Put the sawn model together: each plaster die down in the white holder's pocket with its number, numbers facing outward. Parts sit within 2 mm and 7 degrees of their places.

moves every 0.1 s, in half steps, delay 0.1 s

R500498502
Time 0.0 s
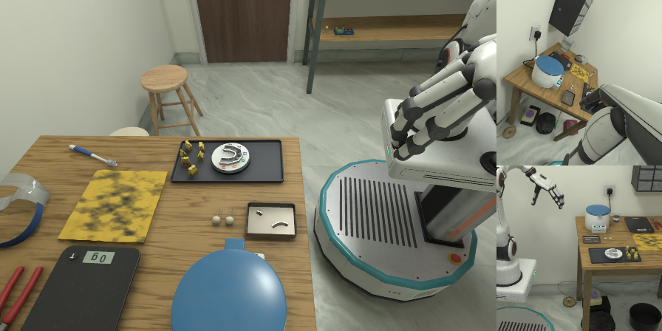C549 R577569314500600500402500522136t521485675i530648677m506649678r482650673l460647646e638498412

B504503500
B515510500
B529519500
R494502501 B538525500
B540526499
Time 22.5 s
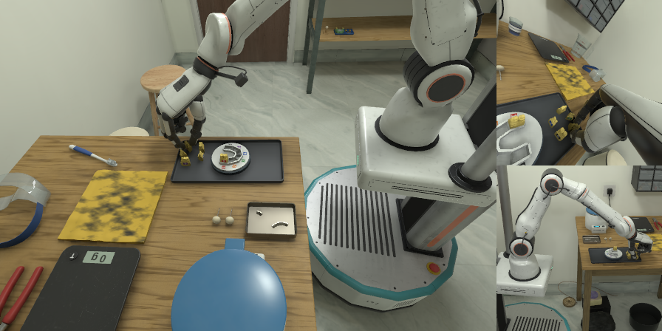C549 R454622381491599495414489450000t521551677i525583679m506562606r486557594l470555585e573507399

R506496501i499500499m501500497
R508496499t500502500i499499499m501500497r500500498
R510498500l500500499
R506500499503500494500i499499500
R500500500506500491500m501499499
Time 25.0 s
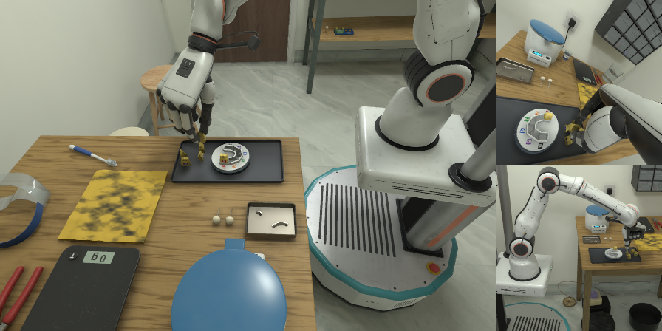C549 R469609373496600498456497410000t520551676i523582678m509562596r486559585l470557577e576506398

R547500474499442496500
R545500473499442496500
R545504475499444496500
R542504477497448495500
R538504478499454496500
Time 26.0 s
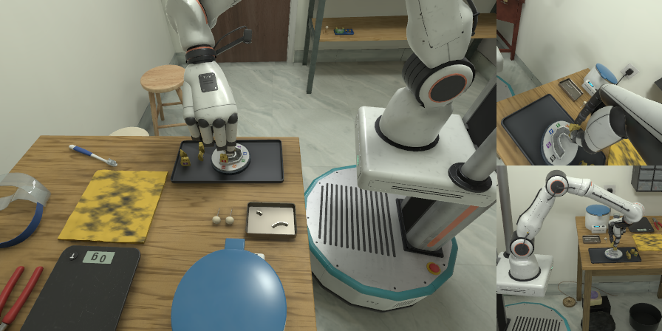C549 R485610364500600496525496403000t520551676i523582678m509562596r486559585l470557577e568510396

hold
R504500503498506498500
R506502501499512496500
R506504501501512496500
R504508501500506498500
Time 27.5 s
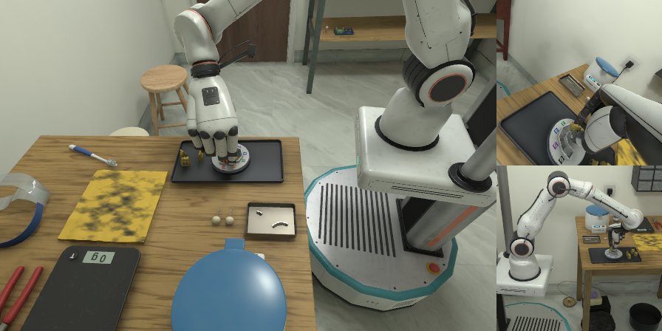C549 R486619364503600496517495402000t520551676i523582678m509562596r486559585l470557577e566511396

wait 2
R504500501
hold
R502500500t500503499i500497499
Rt500501500i500499500
Rt500499500i500501500
Rt500499500i500502500
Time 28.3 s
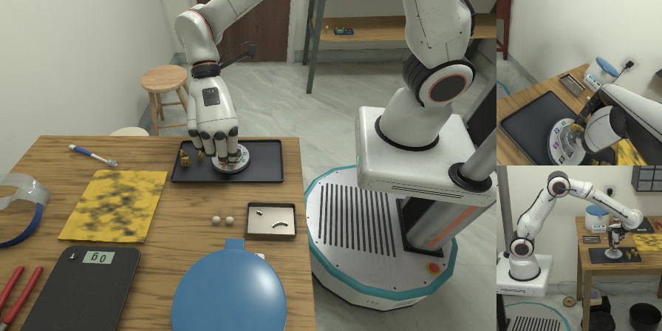C549 R486619364503600496517495402001t519550676i523582678m509562596r486559585l470557577e566511396

Rt500498500i500502500
Rt500497500i499503500
Rt501495500i499505500m500500502r500500501l500500501
Ri499505500m500500503r500500503l500498503
Rt501497500m500501505l500499506
Rt501499500m500500503r499500503
Rm500500503r499500503
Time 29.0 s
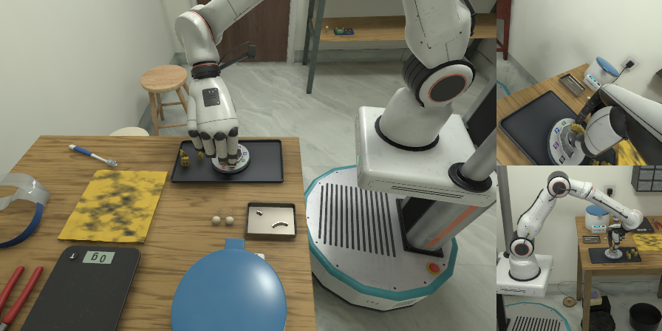C549 R486619364503600496517495402010t520544676i522588678m509562600r486559588l469556580e566511396

Rt501500500m500500503r500500503l501500502
Rm500500503r500500503
Rm500500503r500499502
Rr500499502
Rt500502500i500498500r500499502
R502492502t500503499i500496499m500500499r500499501
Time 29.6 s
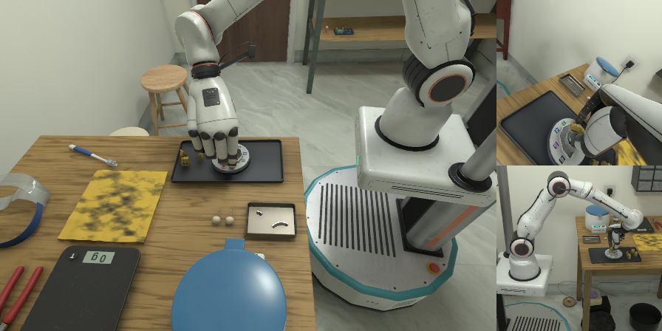C549 R486619364503600496517495402010t521544676i522589678m509562605r486558593l470556584e566511396

R502486502t500501500i500499500m499500500
R502478500t500502499i500497499
R502474500t501506499i501494499m500500497r500500497l500500497
R502470500t500499500i499500500m500500501r500500501l500500501
R498468502500504500500t500502500i500498500m500500499r500500499l500500499
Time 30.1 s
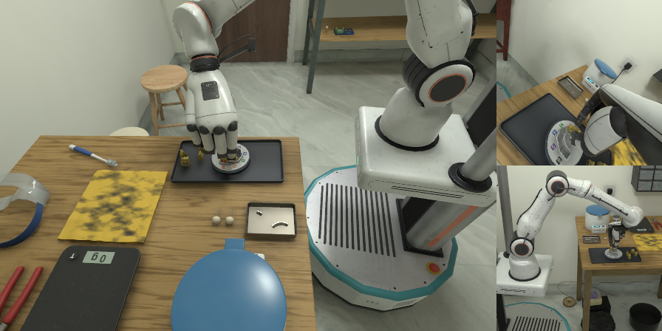C549 R486614364502600496517495402002t522550675i523583677m509562603r486557592l470556583e568510396

R485472506500514500500t499496501i499504501m500500502r500500502l500500502
R470478511500528500500t500498501i500503501
R455488517500540500500
R444492519500550500500l501500500
R438496520502556502500
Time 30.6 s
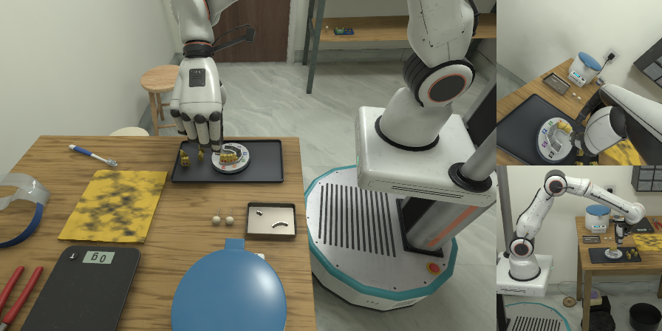C549 R476609367503600496488496401007t521546676i522587678m509562605r486557594l469556585e569509398

R435498522501558504500
R435498522501558504500
R438500520503556505500
R442502517503554505500
R449502516503546507500
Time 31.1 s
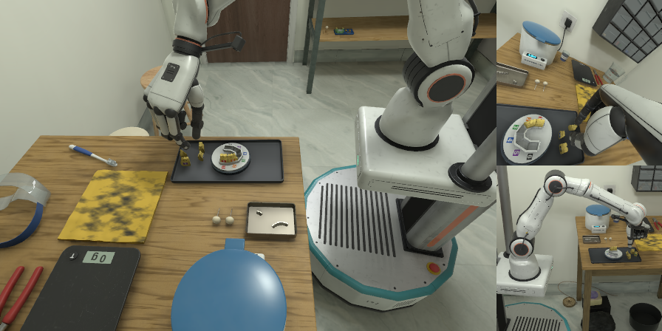C549 R458609372501600497439498420007t521546676i522587678m509562605r486557594l470556585e570509398

R463500512501532506500
R479500507501520504500
R491500503501510504500
hold
hold
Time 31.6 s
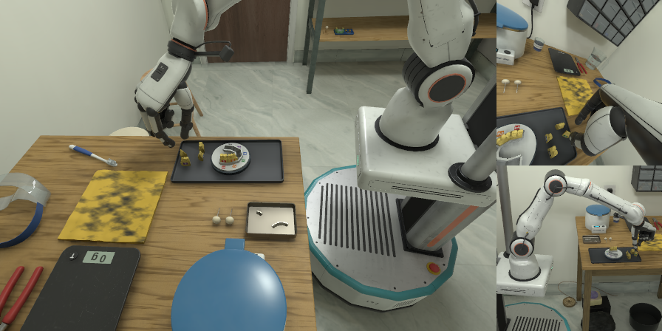C549 R452610373499600497427497432007t521546676i522587678m509562605r486557594l470556585e570509397

R504504503499500506500
R504512503497500508500
R504520503495500507500
R504526503495500507500
R504530503497500506500
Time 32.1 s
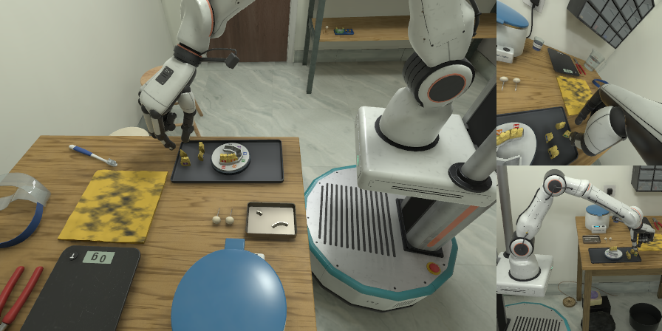C549 R452614373493600494427491432007t521546676i522587678m509562605r486557594l470556585e570509398

R504528503497500504500
R502526500
R502522500
R504514501
R504508501
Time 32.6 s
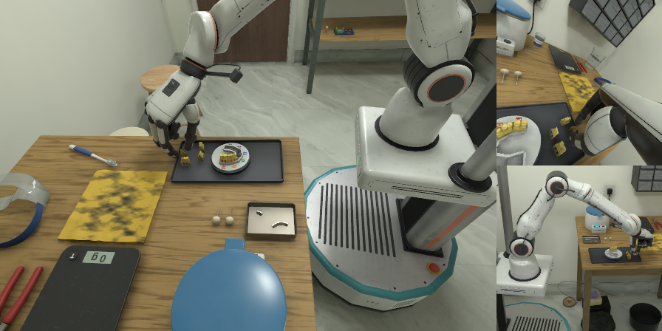C549 R452621373492599493427490432007t521546676i522587678m509562605r486557594l470556585e568510398

R502506500
hold
hold
Rt500503500i500497500
Rt500505500i500494500
hold
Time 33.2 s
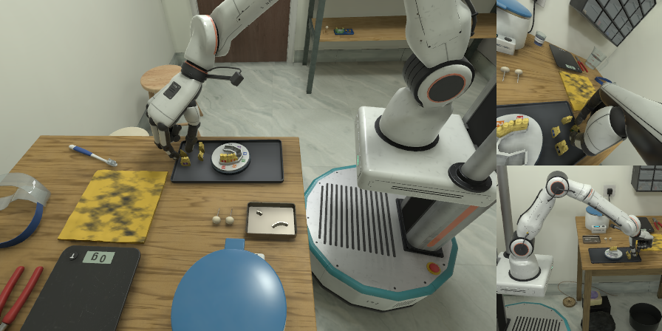C549 R452622373492599493427489432006t521547677i522586678m509562605r486557594l470556585e567510398

Rt500504500i500496500
Rt500501499i500498499m500500499r500500499
Rm500500498r500500498l500500498
Rr500500497
R504498501t500501500m500499498l500500498
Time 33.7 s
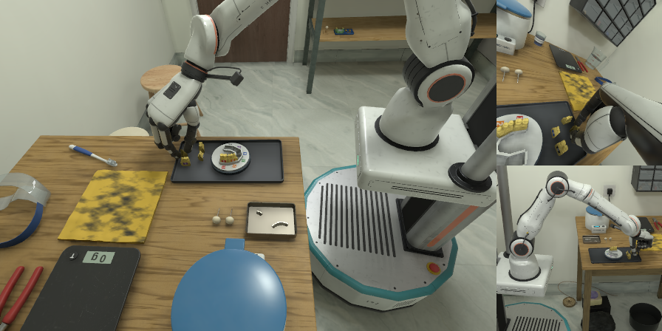C549 R452622373492599493427489432001t521550676i523581678m509562604r486557593l470556584e567510398

R506496501
R510496500
R512498500m500500499
R508500499503498496500
R504502499507498493500
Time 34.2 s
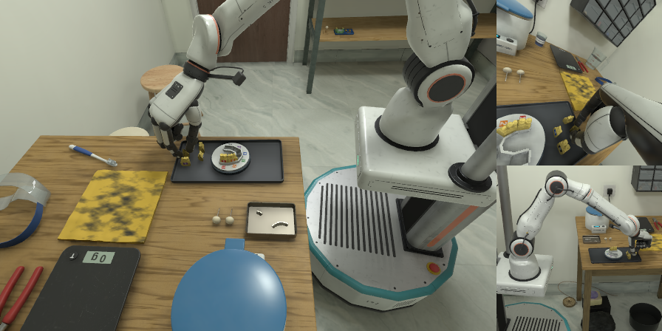C549 R454622373492599493427490432001t521549677i523581678m509562603r486557591l470556582e569510398

R500502498507500493500
R500502500505502495500
R500500502505500497500
hold
R502498500500500500500
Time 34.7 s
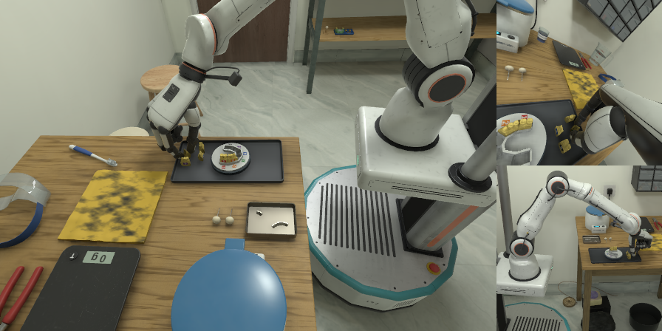C549 R454623373497600498427497432001t521549677i523581678m509562602r486557591l470556582e567510397

hold
R502496500t501503499i500498500m500500499r500501499
R502492500t501504499i501497499m500500497r500501497l501501498
R502486500t501505499m500500496r500501496l501501497
R502476500i500496499m500500496l500501497
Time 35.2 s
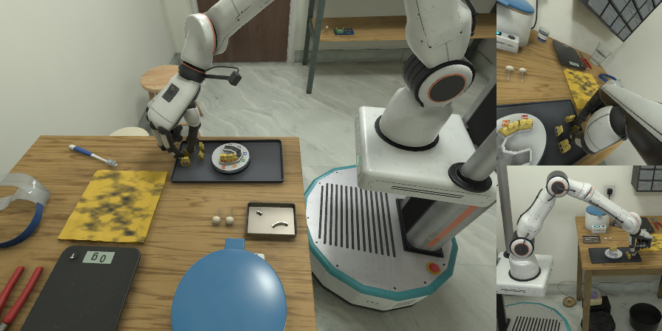C549 R454623373497600499427497432001t522550676i523581678m509562601r486558590l470556582e567510397

R502470500i500496499m500500497r500501497l500501497
R502464500m500500497
R504462501
R508464499500508500500
R516468499500516500500
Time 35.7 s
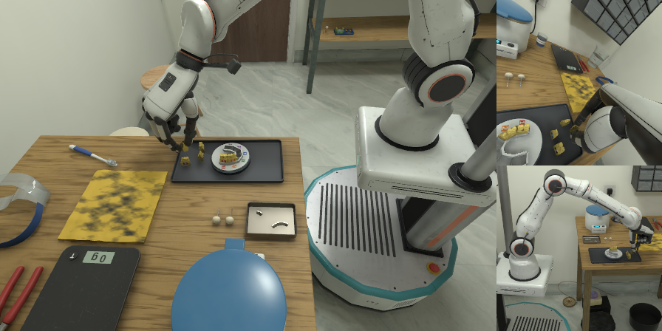C549 R454614373497600499427497432000t522550677i523581678m509562596r486559586l470558577e572508397

R525474496500524500500
R531482495500528500500
R534490494500530500500
R531494495500530500500
R529496495500528500500
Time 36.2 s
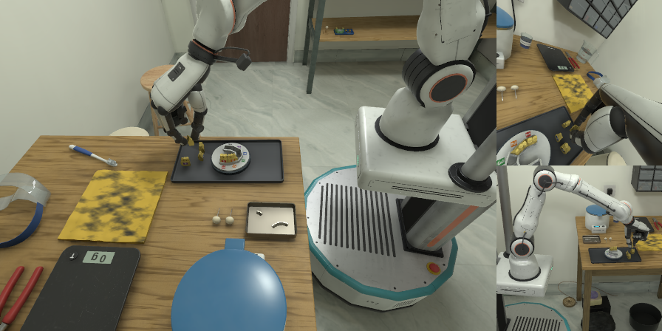C549 R461609372497600499412496453000t522550677i523581678m509562596r486559586l470558577e585502395

R527496494502526498500
R523498494502522498500
R521498495502520500500
R521498497500518500500
R521496497500518500500
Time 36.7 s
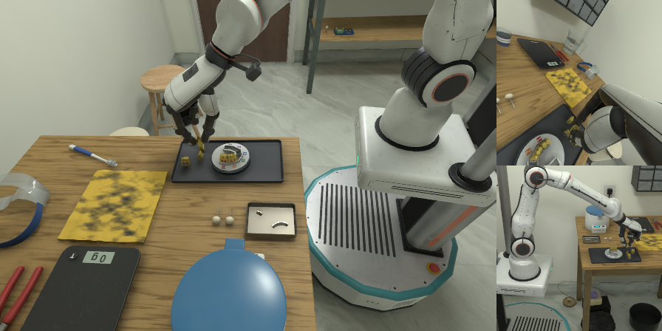C549 R468609370497600500404497474000t522550677i523581678m509562596r486559586l470558577e593500393

R521500497500518498500
R519498497502516500500
R517500497502516500500
R517498497500518500500
R519498497500518498500
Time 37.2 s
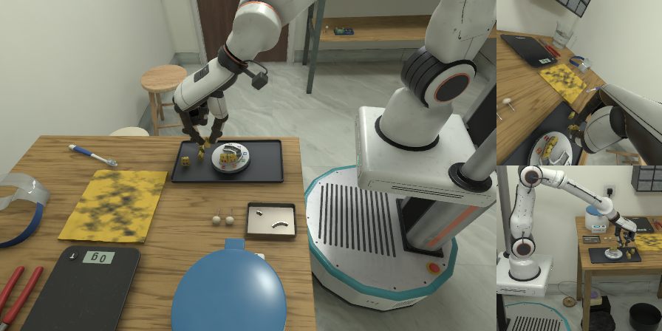C549 R472609370496600500401496488000t522550677i523581678m509562596r486559586l470558577e598499393

R521498497500518498500
R521500497500520500500
R523500496500522500500
R523500494500524498500
R527502494500526498500
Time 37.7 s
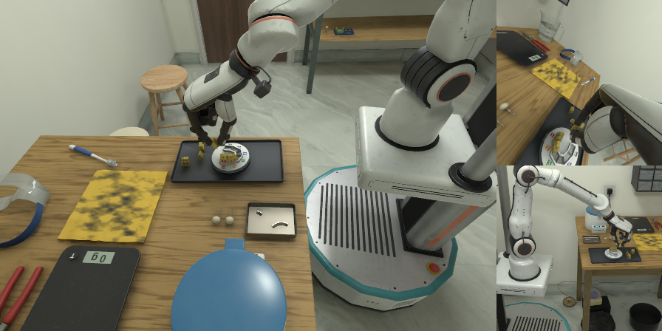C549 R478609369497600500401497510000t522550677i523581678m509562596r486559586l470558577e603499393

R531502495500530500500
R536500494502536500500
R539502495502540498500
R538504494500538498500
R529504495500528498500
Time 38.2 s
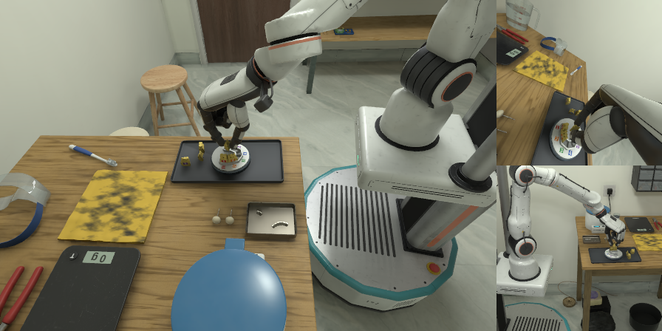C549 R487610367497600501409496541000t522550677i523581678m509562596r486559586l470558577e606498392

R519502497500518498500
R508500499
R502500500500502498500
R502500500
R502498500500500498500
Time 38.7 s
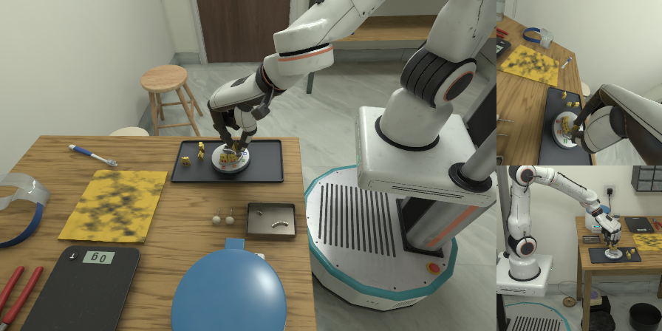C549 R490610367497600502414496551000t522550677i523581678m509562596r486559586l470558577e605498392

hold
hold
hold
hold
R503502505500498502500
R505504505
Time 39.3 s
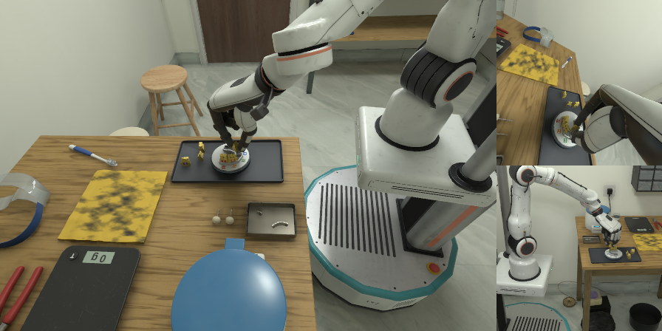C549 R490610367498600502414497551000t522550677i523581678m509562596r486559586l470558577e605498392

R505506505498500502500
R503510505498500502500
R503514505
R502518502
R502518502
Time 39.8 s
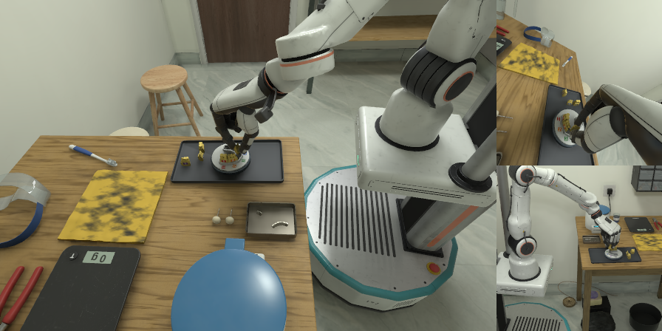C549 R491613367496600501414496550000t522550677i523581678m509562596r486559586l470558577e606498392

R502518502
R502514502
R502512500
R502510500500500502500
R500508500
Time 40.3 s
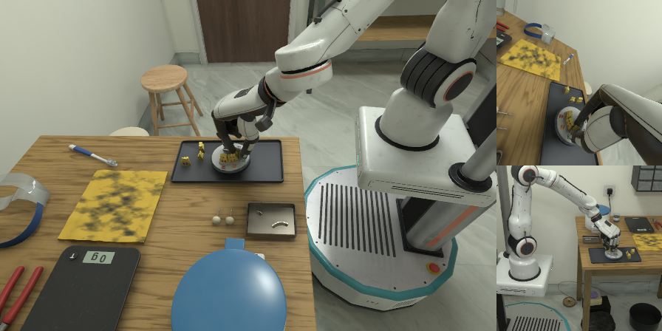C549 R491618367496600501414496550000t522550677i523581678m509562596r486559586l470558577e603499391

R500506502
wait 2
Rt500503499i500498499
Rt500501500i500499500
Rt500499500i500501500
Rt500499500i500501500
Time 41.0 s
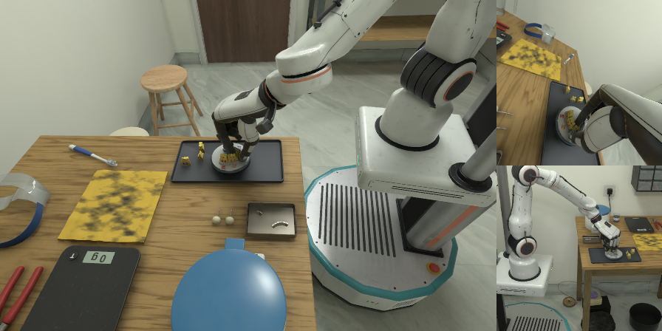C549 R490619367496600501414496550002t522549677i523582678m509562596r486559586l470558577e602499391

Rt500498500i500502500
R502500500t500497500i499503500
R502500500t500496500i499504500
Rt500498500i499504500
hold
hold
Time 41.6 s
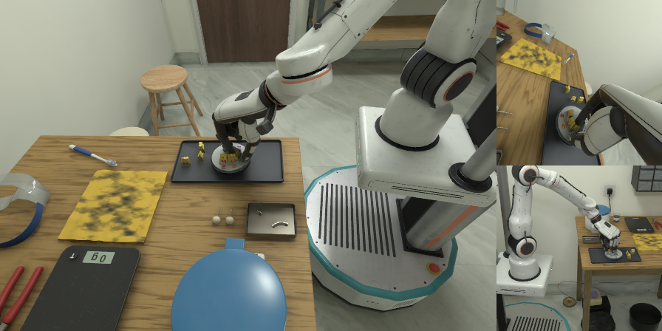C549 R491619367496600501414496550008t521545677i522586678m509562596r486559586l470558577e602499391

Ri500501500
Rt500501500
hold
Ri500501500m499500503r500500503l500499502
Rm499498505r500498504l501498504
Rm499498506r500498505l500498505
R502494502m500499505r500499504l501499504
R502486502m500500503
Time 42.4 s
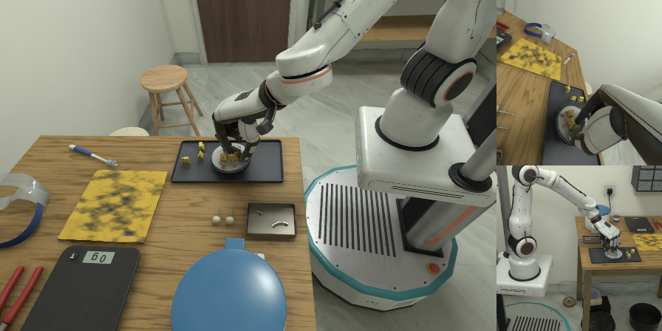C549 R491619367496600501414496550007t521546677i523587678m508560602r486557591l470555583e603499391

R500478502i501500500m499501503r499500503l500500502
R500472500
R500468500m499501502l500500501
R498468502500498498500
R483472505500490498500
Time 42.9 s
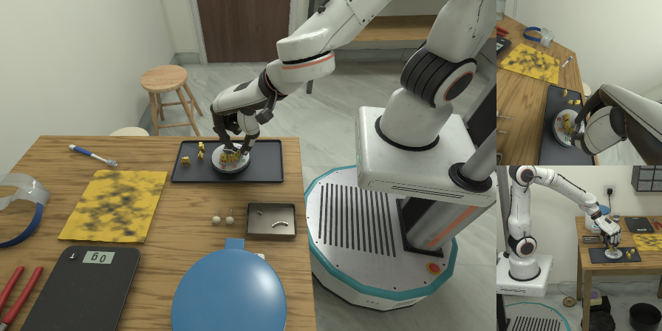C549 R490612367496600501413496550007t521546677i524587678m507561605r486557594l469555585e606498392

R466476508500484500500m499501500
R449484514500476500500
R435490515500468500500
R432498517500468500500i501500500m499500500
R436502516498470500500
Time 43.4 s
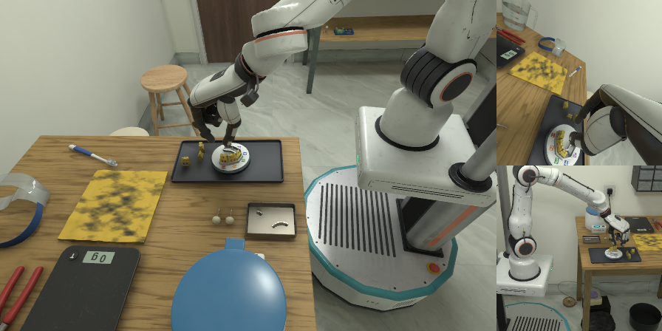C549 R478608370498600501405497531007t521546677i524587678m507562605r486557594l469555585e602499392

R445502513498474502500i501500500
R457502513500480502500m499500500
R474502510499488504500
R485500506499494504500
R495498503500498502500m499500500
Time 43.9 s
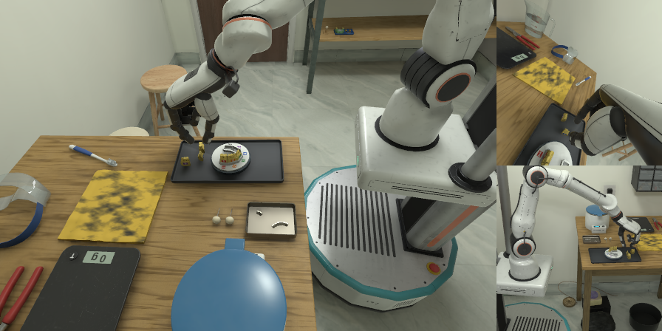C549 R465610372498600500401498512007t521546677i526587678m506562605r486557594l469555585e591501391

hold
Ri501500500m499500500
Rm498500500
R500500500
R500504500500498502500i500501500
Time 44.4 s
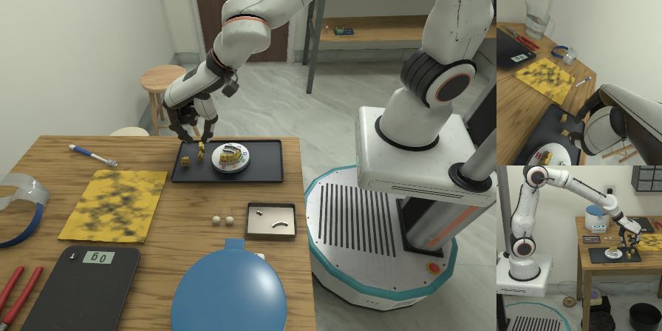C549 R465610372498600500401498511007t521546677i527586678m504562605r486557594l469555585e591501391

R498512498i501501500
R498522498m498499500
R498530498500498500500
R500532500i501502500
R502530500m498500500
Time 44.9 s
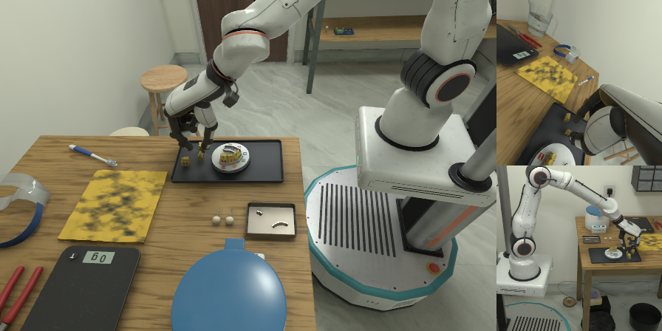C549 R464616372497600500400497509007t521546677i529585678m503562606r486557594l469555585e588502390

R504528501498500502500m498500500
R502522500i501501501m498500500
R502514502
R502510502
R502506502i499501500
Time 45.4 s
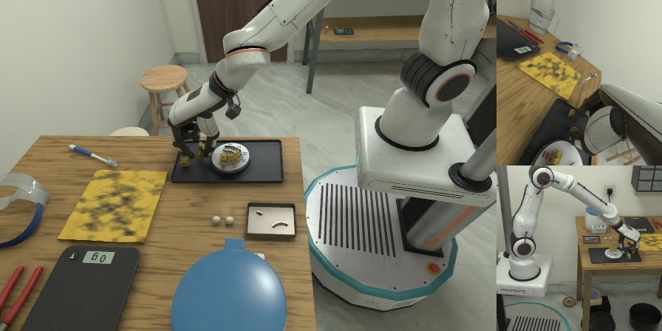C549 R464622371497600499400497509007t521546677i531586678m501562606r485557594l469555585e585503390

R502504500
hold
hold
hold
Rt500505500i500498500
hold
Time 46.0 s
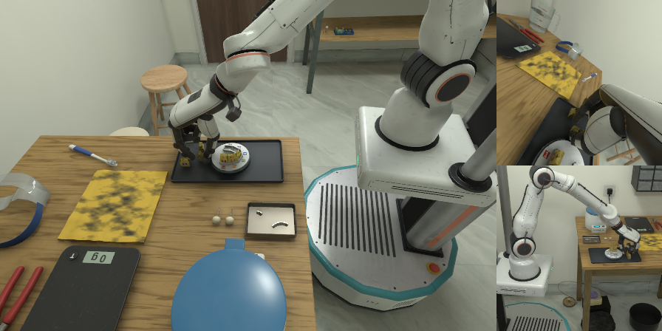C549 R464623371497600500400497509007t521546677i530586678m501562606r485557594l469555585e584503390

Rt500505500i500498500
Rt500504500i500497500
hold
Ri498497500m501500500
Rt500502499i496499499m503500499
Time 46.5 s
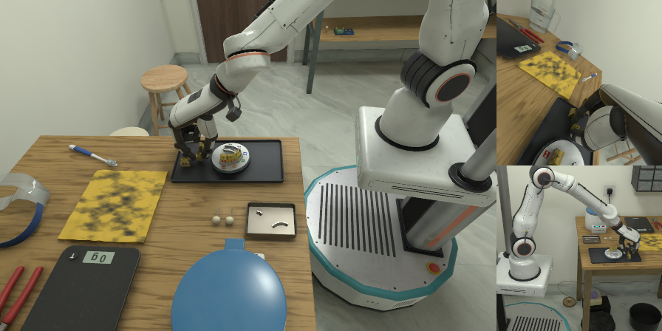C549 R464623371497600500400497509000t521552677i531584679m501562606r485557594l469555585e585503390

Rt501505498i496497498m504500496r500501496l501501497
Ri497497498m503499495r500500496l501501496
Rt501505499i498496499m502499495r500500496
Rt500504499i498496499m502500495r500500496l500501496
Ri498496499r500501496
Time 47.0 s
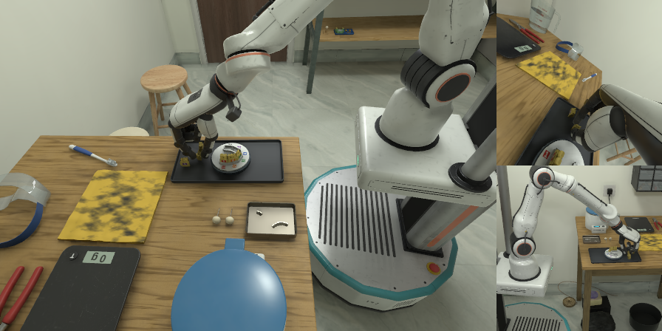C549 R464623371497600500400497509000t521553676i526584678m506561600r486557590l470556581e585503390

Rt500504499m501501497l500501497
R502496502t500504499i499496499m501501498r500502498
R502490502i500496499m500501499
R502480500t500504499i499496499m501500499r500501499
R502472500i500496499
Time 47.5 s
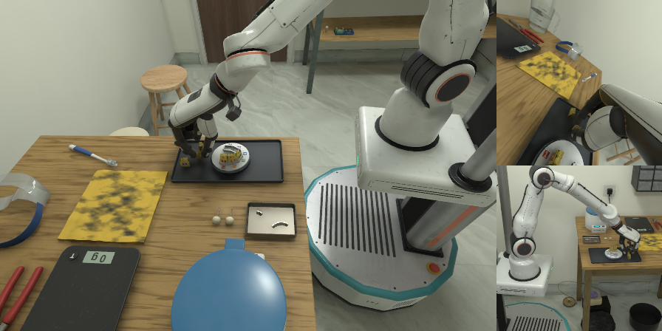C549 R464622371497600499400497509000t519553676i524584678m508562596r486559585l469558577e585502390

R502468500
R502464502
R508462501500498500500
R520462499500496500500
R541468499500490502500
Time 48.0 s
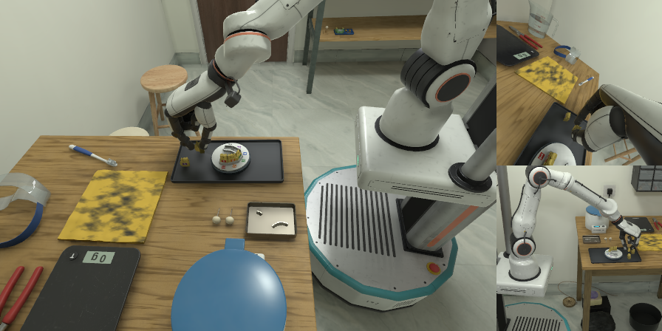C549 R465614371497600500400497509000t518553676i524584678m509562595r486559585l469558577e590501391

R561478498500484502500
R575488499500482502500
R584496498499480504500
R577502499499480504500
R561506500500484502500
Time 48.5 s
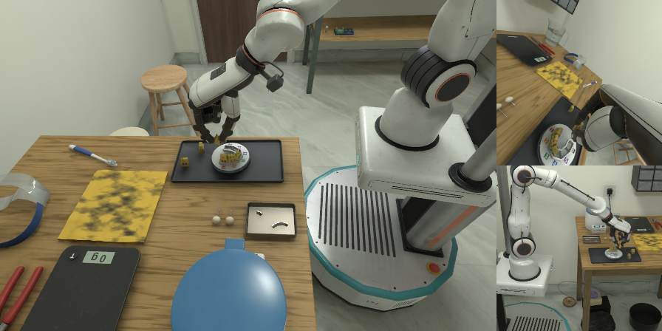C549 R483609371493600499401493493000t518553676i524584678m509562595r486559585l469558577e612498395

R541506499498490500500
R526504500498494498500
R514502500
hold
hold
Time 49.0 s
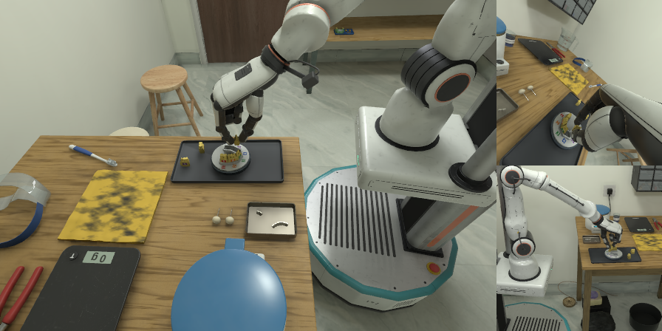C549 R491610371492600498401492486000t518553676i524584678m509562595r486559585l469558577e617498396

hold
R502500500498500500500
R502502500496502501500
R502506500496502501500
R502510498496502501500
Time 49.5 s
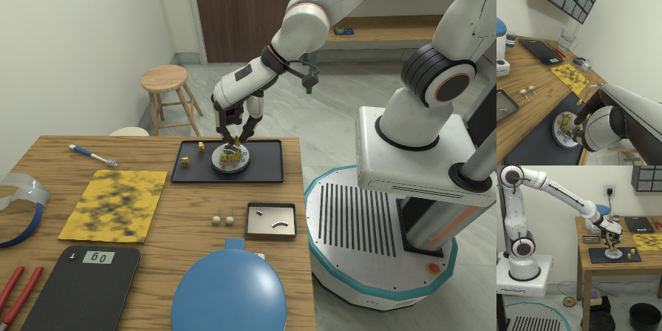C549 R491610370492600496401491487000t518553676i524584678m509562595r486559585l469558577e617498396

R502516500
R502518500
R500518502
R500518502
R502516502
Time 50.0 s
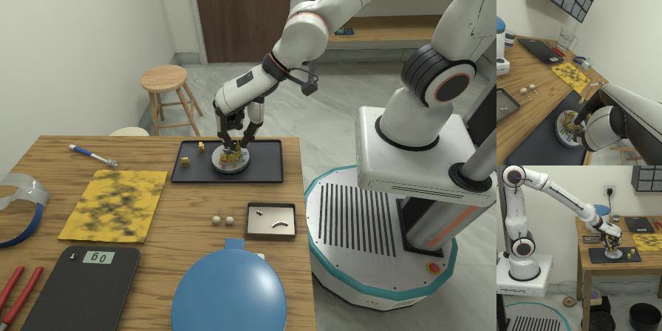C549 R492615370492600495401491487000t518553676i524584678m509562595r486559585l469558577e615498395

R502512500
R502508500500500502500
R502510500
R502508502
R500504502
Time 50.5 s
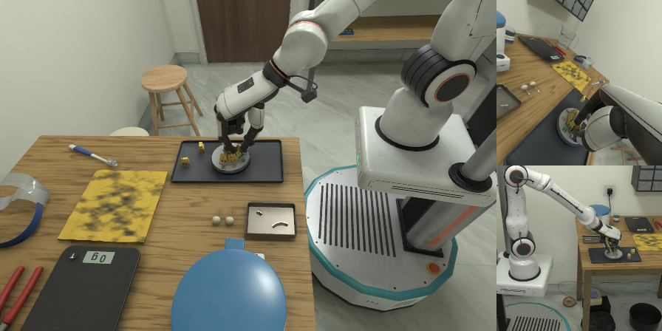C549 R492618370491599495401491487000t519553676i524584678m509562595r486559585l469558577e613498395

hold
hold
R502500500
hold
hold
